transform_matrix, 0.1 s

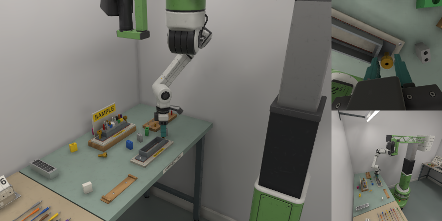R 536 -168 865, 0 0 -100, 57 -83 0, 32. Base. Camera -170 939 1614, 48 -77 -43, -85 -53 -1
matrix: 0.825 0.565 0.002 0.536 0.565 -0.825 0.002 -0.168 0.003 0.000 -1.000 0.865; gripper: 0.032
base: 0.000 0.000 0.000

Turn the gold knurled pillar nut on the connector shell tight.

matrix: 0.826 0.564 0.002 0.536 0.564 -0.826 0.002 -0.168 0.003 0.000 -1.000 0.865; gripper: 0.020
